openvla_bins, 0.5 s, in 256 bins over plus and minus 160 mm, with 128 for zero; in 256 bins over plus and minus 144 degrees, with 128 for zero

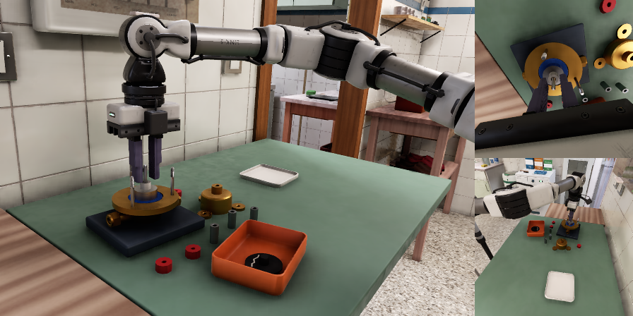R -158 26 642, -5 96 28, 72 -16 67, 22. Base. Camera 1183, 5 -96 -29

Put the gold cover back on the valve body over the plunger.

162 98 149 128 124 127 85 128 128 128
